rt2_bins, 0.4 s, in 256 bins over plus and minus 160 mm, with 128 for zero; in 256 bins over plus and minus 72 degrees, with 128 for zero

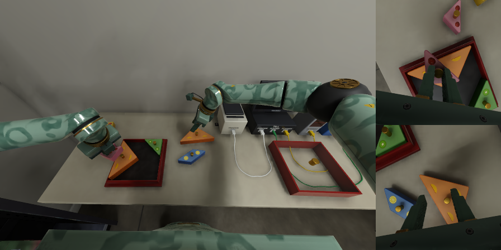R 528 -21 967, 6 37 -93, 98 -18 0, 44. L 376 322 984, 18 26 -95, 82 -57 0, 15. Base. Head 1 49. Camera 126 1 1427, 66 1 -75, 2 -100 0

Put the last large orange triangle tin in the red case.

0 133 111 101 127 128 129 154 157 87 126 127 128 101 255 128 128 128 128 128
